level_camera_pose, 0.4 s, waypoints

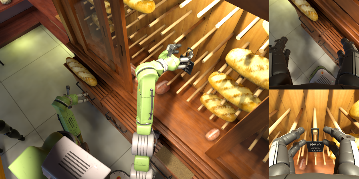R 187 701 600, 69 29 67, 70 0 -72, 45, tips 18 -31 146, 18 31 147, -18 31 147, -18 -31 147. L -450 1144 619, -1 81 59, 100 0 2, 126, tips 18 74 147, 18 -74 147, -18 -74 147, -18 74 147. Camera 1330, -4 86 51, 100 5 0
R547675400569529567570500428045t500500500i500500500m500500500r500500500 L387786405499581559600500502126t500500500i500500500m500500500r500500500

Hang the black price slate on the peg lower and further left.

R547673400 L387783405
